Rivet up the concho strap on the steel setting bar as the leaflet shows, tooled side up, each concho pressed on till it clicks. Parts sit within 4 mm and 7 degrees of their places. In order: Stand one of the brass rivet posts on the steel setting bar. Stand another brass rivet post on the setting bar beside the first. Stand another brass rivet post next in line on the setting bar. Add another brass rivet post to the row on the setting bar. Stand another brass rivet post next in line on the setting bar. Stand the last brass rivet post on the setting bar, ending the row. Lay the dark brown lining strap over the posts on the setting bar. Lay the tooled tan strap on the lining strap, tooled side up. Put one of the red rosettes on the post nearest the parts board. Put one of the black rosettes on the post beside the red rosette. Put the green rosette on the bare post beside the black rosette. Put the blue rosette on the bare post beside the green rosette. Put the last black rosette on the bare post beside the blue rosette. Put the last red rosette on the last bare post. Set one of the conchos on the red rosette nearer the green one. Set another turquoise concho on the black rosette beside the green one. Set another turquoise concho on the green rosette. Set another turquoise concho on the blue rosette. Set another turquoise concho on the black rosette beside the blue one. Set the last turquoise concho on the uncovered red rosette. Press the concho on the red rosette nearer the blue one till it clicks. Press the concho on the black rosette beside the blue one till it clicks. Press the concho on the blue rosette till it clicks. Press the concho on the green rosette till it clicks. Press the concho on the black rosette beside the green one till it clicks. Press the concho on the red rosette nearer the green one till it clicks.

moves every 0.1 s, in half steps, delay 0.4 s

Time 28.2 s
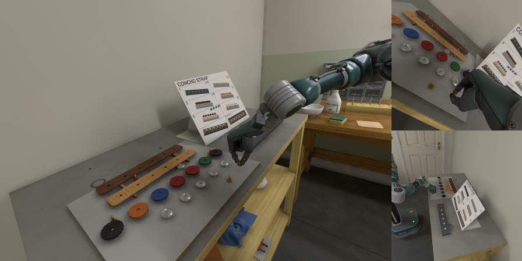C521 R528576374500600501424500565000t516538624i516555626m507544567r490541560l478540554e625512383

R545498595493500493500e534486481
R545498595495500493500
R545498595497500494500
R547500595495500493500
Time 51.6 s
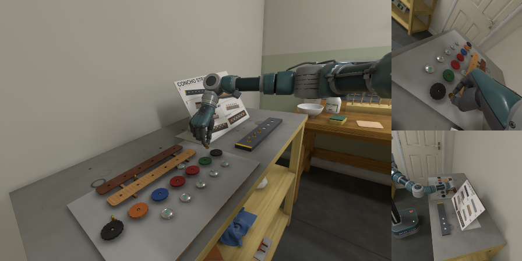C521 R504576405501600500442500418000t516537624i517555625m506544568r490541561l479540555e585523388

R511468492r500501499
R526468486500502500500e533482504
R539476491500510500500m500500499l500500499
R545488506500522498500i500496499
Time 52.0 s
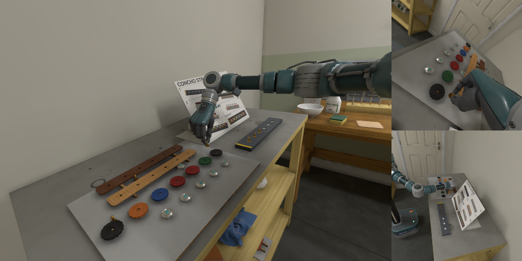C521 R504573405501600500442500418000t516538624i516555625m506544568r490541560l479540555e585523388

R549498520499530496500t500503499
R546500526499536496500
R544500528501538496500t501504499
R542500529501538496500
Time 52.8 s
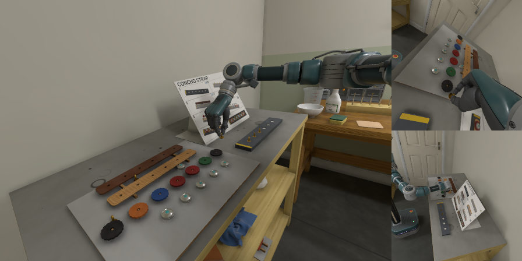C521 R519568410504600500420503440000t516538624i516555625m506544567r490542559l479540554e604517388

R542498531501538496500
R542498531501538496500
R540498529501538496500
R542500531501538496500
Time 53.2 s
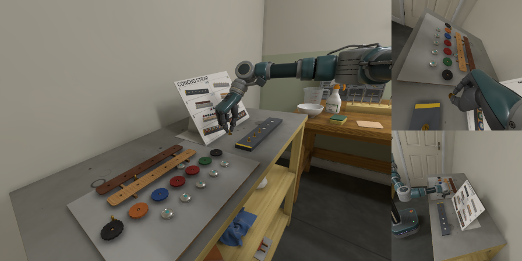C521 R528568416507600498407506464000t516538624i516555625m506544567r490542559l479540554e614515387

R542500531501536496500
R542500531501536496500
R540498531501538496500
R542498531501538496500
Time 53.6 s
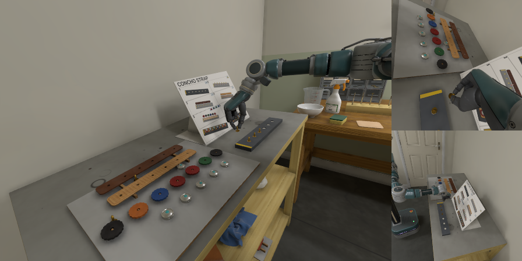C521 R537568423510599497401509490000t516538624i516555625m506544567r490542559l479540554e622511384

R542498531501536496500
R542500531501536496500
R542500531501538496500
R542498531501538496500
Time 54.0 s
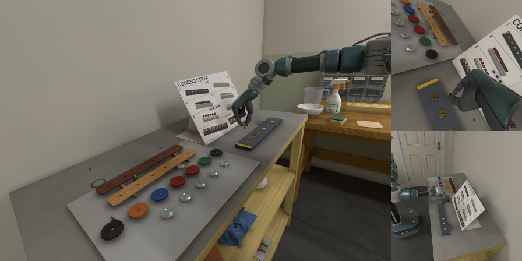C521 R546568430512599495402512518000t516538624i516555625m506544567r490542559l479540554e628509382

R545498532501536496500t499504499
R549500536501534496500
R554504541500526498500
R563508546500518498500e506506499
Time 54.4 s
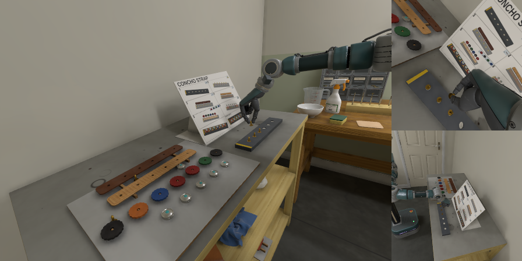C521 R555568437513599492411515543000t516538624i516555625m506544567r490542559l479540554e633506379

R558516543502510498500
R542526531
R524532515
R509530505
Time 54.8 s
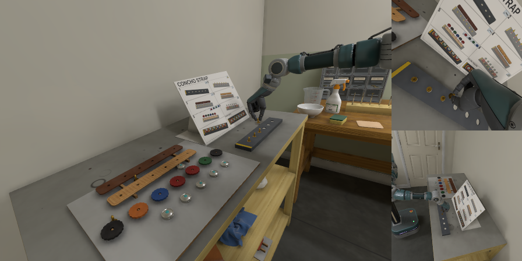C521 R566569446513599489423517561000t515538624i516555625m506544567r490542559l479540554e635505378

R502522500
R499514496
R499506496
R499502496
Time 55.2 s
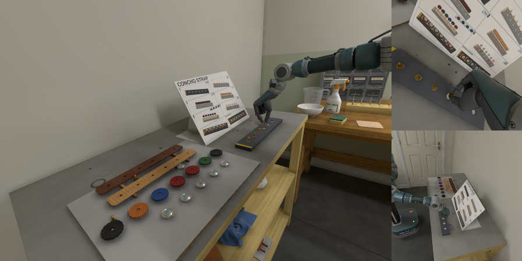C521 R574575452514599490425517564000t515538624i516555625m506544567r490542559l479540554e635506378

hold
hold
hold
hold
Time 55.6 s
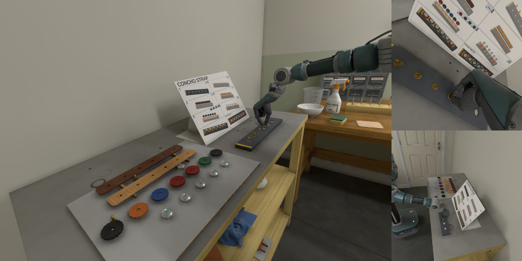C521 R574577452514599490425517564000t515538624i516555625m506544567r490542559l479540554e635506378

R502500498
R504502497t502504499
R504504497
R502502498
R498502498
hold
R498500498
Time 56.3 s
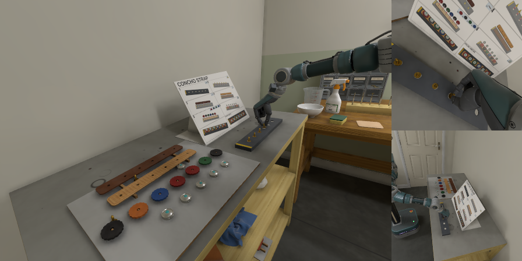C521 R574578452514599490425517564000t515538624i516555625m506544567r490542559l479540554e634506378

R498498498
R498500498
hold
hold
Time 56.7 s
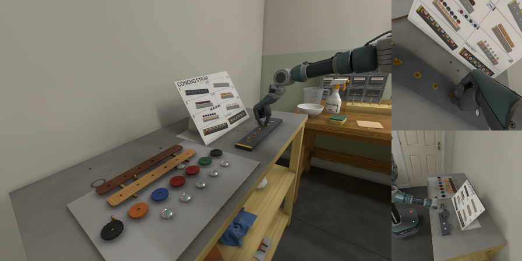C521 R574579452514599490425517564000t516538624i516555625m506544567r490542559l479540554e634506379

hold
Rt500502499i501498499
Rt500499500i500499500
Ri500501500
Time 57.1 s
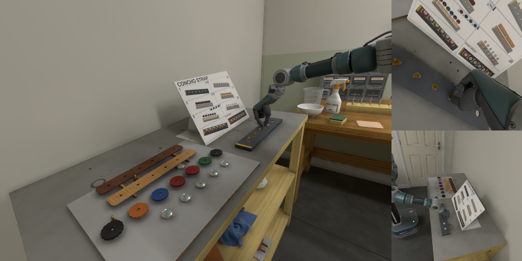C521 R574579452514599490425517564000t516538624i516555625m506544567r490542559l479540554e634507379

Rt500499500i499502500
Rt500498500i499503500
Rt500497500i499504500
Rt500496500i499505500m500500502r500499502l500500501
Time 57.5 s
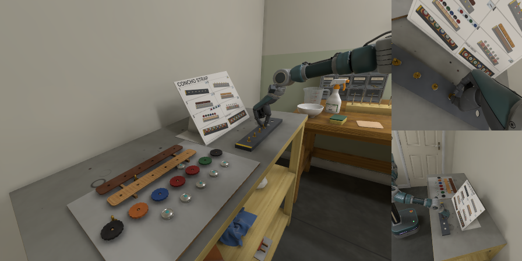C521 R574579452514599490425517564000t516537624i517555625m506544567r490542559l479540554e634507379

Rm500499503r500498503l500499502
Rt500498500i500503500m500498504r500499505l501498503
Rm500499504l501498503
R501494496r500500502l500500502
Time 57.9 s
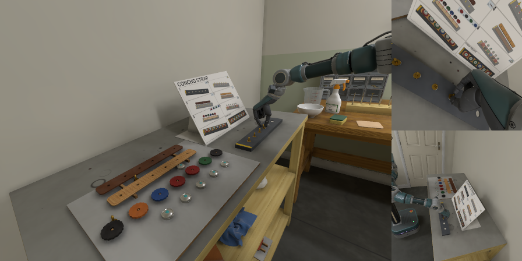C521 R573579452514599490425517564001t516535624i516558625m506544567r490542559l479540554e634507379

R505486493i499501501r500500502l500500501
R505474493m500501502l500500501
R503464494l500500502
R488460485
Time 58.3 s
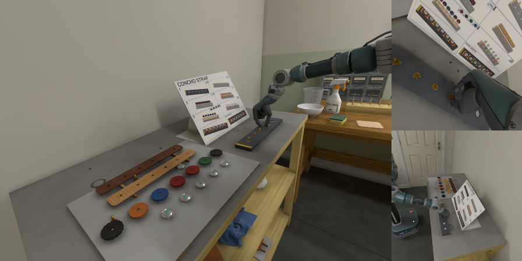C521 R573579452514599490425517564005t516532624i516561625m507542571r491540564l479538557e634507379

R468458472
R447464455498496500500
R432478443498490502500
R423490436500480502500
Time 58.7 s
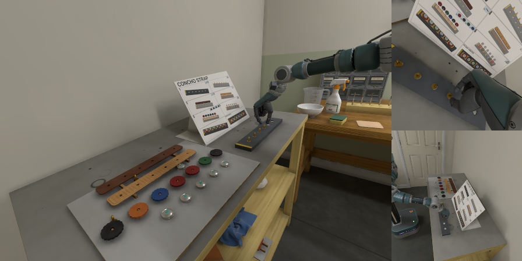C521 R574575452514599490425517564006t516532624i515563626m507543574r491540566l479538559e635506378

R425496435501470504500
R427498437499466504500
R427498437499464504500
R427498437499462504500
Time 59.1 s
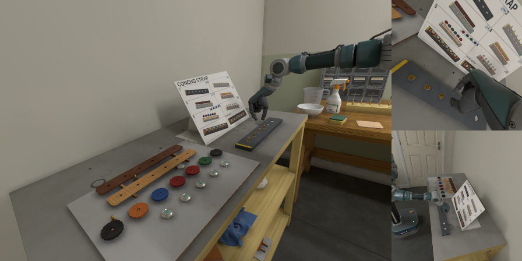C521 R564568444513599490423517561006t516532624i515563626m507543574r491540566l479539560e635505378

R427498437499462506500
R429496439499462506500
R429496439501462504500
R429498439501462504500
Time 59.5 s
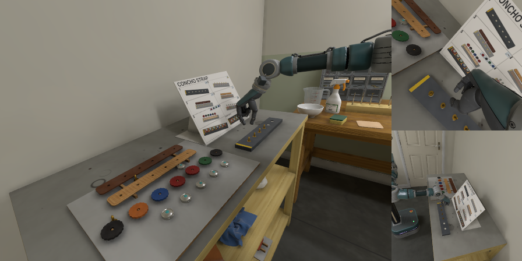C521 R548568432513599492410515542006t516532624i515563626m507543574r491540566l479539560e631507380

R427498439499462504500
R429496439499462504500e450518515
R428496441499462506500e445516513
R428496441499464506500e439518512
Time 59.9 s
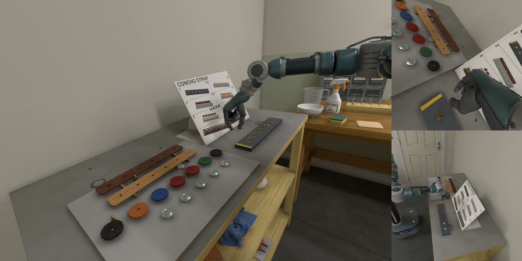C521 R533568419511599495402512515006t516532624i515563626m507543574r491540566l479539560e624511383

R426498443501464504500e429518512
R424498446501462504500
R422498448499462504500
R423498450499462504500
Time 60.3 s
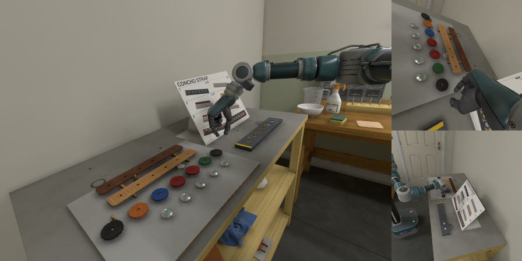C521 R517568407509600497401509487006t516532624i515563626m507543574r491540566l479539560e613515387

R421498452501462506500
R421496452501464506500
R419496454501464506500
R419496454501464504500
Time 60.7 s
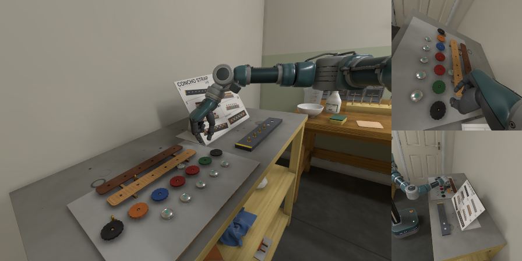C521 R500568397507600498408505461006t516532624i515563626m507543574r491540566l479539560e597519389

R417498453501468504500
R415496451501476504500e399494467
R413496451500486502500
R411496451502494502500
